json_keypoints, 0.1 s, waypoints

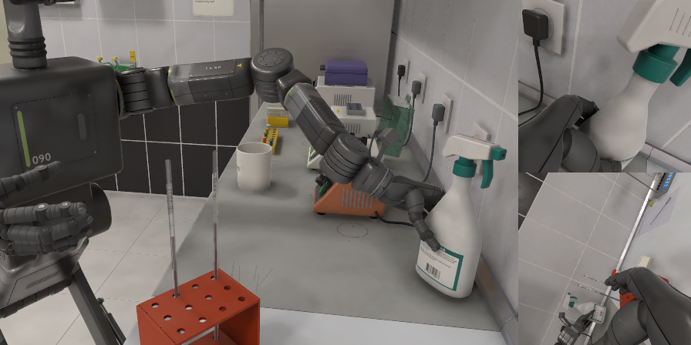R 402 -147 1166, 28 95 15, 95 -25 -17, 96, tips 15 -12 123, 21 106 124, 4 106 125, -13 107 122, -28 104 102. L 740 339 1017, 74 -26 -61, -34 -94 0, 50, tips 14 -13 124, 20 -78 125, 3 -79 125, -13 -79 121, -28 -75 109. Camera 936 -383 1409, -61 70 -38, 75 66 1
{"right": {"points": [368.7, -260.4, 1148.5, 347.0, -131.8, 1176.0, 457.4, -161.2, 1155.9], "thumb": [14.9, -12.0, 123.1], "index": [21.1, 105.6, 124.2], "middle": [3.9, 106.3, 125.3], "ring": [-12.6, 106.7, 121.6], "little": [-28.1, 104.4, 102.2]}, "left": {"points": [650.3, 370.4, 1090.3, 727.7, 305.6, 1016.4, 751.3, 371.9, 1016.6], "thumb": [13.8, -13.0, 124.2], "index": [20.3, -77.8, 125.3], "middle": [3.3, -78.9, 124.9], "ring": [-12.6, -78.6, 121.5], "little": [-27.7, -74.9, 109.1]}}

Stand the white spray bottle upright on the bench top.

{"right": {"points": [368.1, -261.7, 1147.9, 346.5, -133.2, 1175.6, 456.9, -162.6, 1155.6]}, "left": {"points": [631.9, 374.0, 1090.5, 712.0, 316.0, 1016.8, 730.7, 369.4, 1016.9], "thumb": [17.2, -47.7, 116.0], "index": [20.1, -59.9, 122.1], "middle": [3.8, -68.9, 122.8], "ring": [-11.8, -73.1, 120.7], "little": [-27.5, -73.2, 109.1]}}
